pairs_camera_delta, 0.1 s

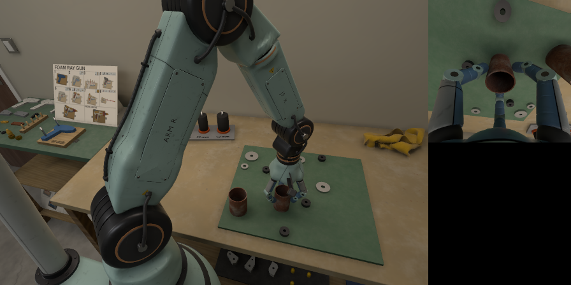R 210 158 735, 9 78 62, -81 -30 50, 50, tips 0 -31 147, 29 17 147, -29 17 146. Base. Camera 664, -9 -78 -62

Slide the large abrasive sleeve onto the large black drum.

position x=+0 y=+0 z=+0 grip=-9 thumb thumb_x=+0 thumb_y=+6 thumb_z=+0 index index_x=-4 index_y=-2 index_z=+0 middle middle_x=+4 middle_y=-3 middle_z=+0 | base forward=+0 left=+0 turn_left=+0.0
